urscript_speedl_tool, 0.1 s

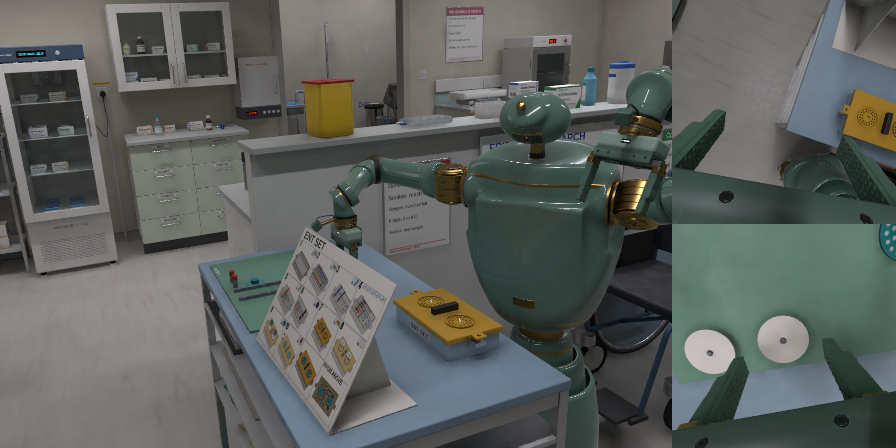R 4 613 1592, 0 100 0, -43 0 90, 74. L 481 290 1016, -39 89 -22, -50 -1 87, 110. Base. Camera 679, -1 29 96, 100 5 0

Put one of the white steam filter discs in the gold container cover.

speedl(in_tool([0.010, -0.003, 0.090, 0.02, 0.07, 0.00]), a=5) # right
rq_move(84) # right
speedl(in_tool([0.000, 0.000, 0.000, 0.00, 0.00, 0.00]), a=5) # left
rq_move(0) # left
set_base([0.000, 0.000, 0.00])
